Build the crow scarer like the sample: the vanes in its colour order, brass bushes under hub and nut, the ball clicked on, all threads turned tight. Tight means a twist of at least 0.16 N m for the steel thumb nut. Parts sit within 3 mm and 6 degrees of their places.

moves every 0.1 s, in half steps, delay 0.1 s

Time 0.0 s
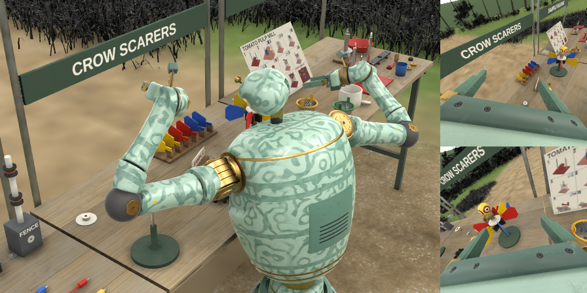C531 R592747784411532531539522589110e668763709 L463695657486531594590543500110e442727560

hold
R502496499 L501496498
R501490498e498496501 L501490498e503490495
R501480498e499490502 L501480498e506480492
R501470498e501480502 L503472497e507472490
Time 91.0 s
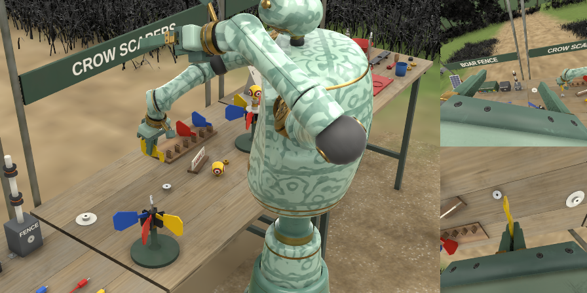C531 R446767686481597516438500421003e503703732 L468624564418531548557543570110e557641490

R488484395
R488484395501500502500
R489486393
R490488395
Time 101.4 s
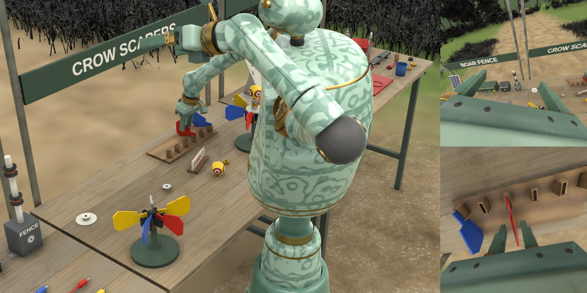C531 R473795779483598514438500422030e536694756 L468624564418531548557543570110e557641490

R494526502
R498514501
hold
hold
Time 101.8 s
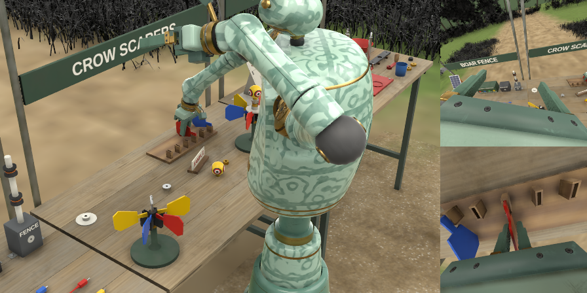C531 R472800780483598514439500421015e532699753 L469624564418531548557543570110e557641490

R500500500501500502485
hold
R500496500
R500478500
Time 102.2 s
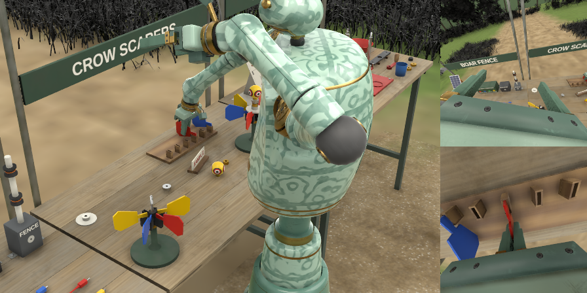C531 R472800780482597514439500421003e533699753 L469624564418531548557543570110e557641490

R501458498
R499446488
R494444473
R488446445
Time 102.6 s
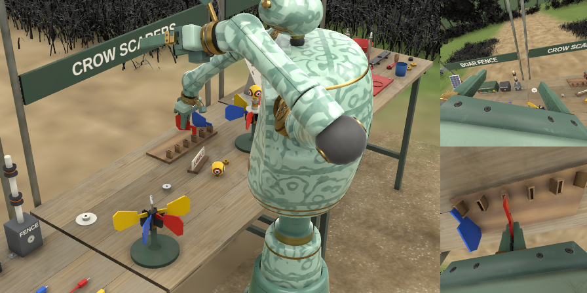C531 R471791778482597514439500421003e536693756 L469624564418531548557543570110e557641490

R483450422
R479456408
R478466402
R477470399500500500500
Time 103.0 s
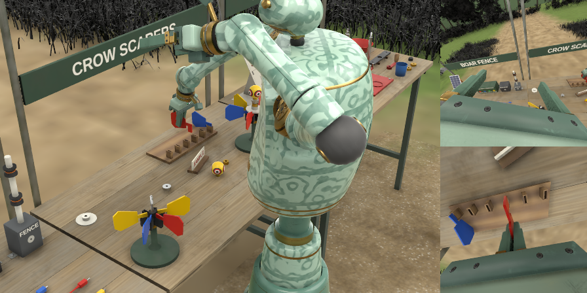C531 R467780761482597514439500421003e538687758 L469624564418531548557543570110e557641490

R477474399
R477476399
R479478400e463510486
R478478398501500502500
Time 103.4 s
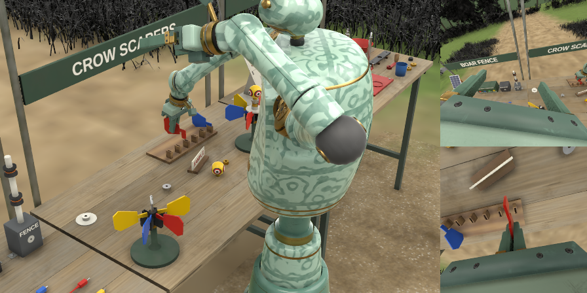C531 R462774735481597515438500421003e531690755 L469624564418531548557543570110e557641490

R479480400
R478480398
R478482398
R478482398
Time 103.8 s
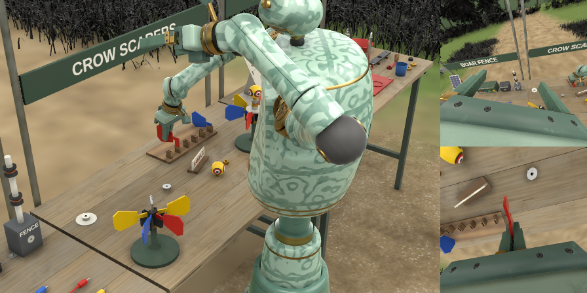C531 R457770713481597515438500421003e520694749 L469624564418531548557543570110e557641490

R478484398501500502500
R478484398
R478484396
R478484398
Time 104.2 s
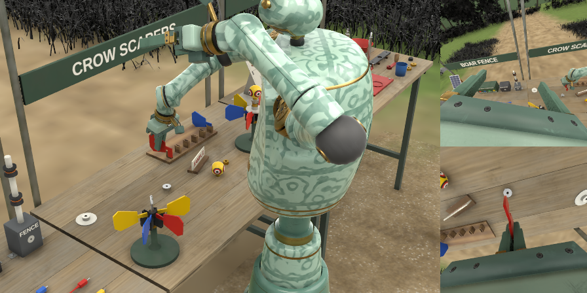C531 R452766693480597516438500421003e510698741 L469624564418531548557543570110e557641490

R480486395e436504429
R480486397501500502500
R479486400
R480488397
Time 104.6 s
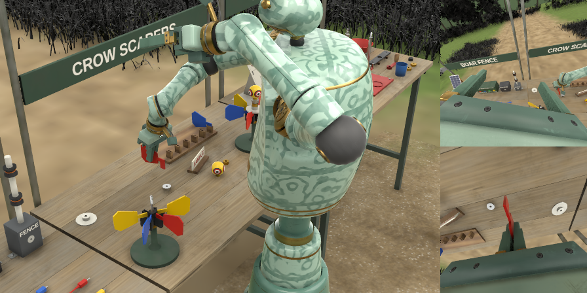C531 R447763667479597516438500421003e493700721 L468624564418531548557543570110e557641490

R482490395
R482492395501500502500
R484494396
R486498396
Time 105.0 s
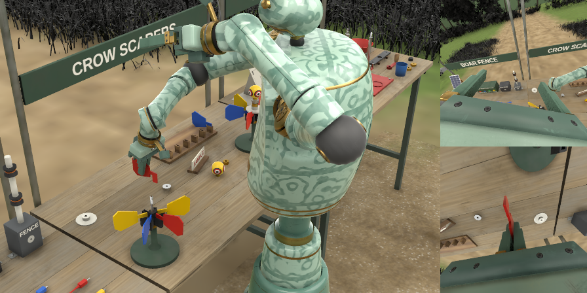C531 R443762644479596517438500422003e485700700 L468624564418531548557543570110e557641490

R489502399
R495506418
R498508442
R500506471
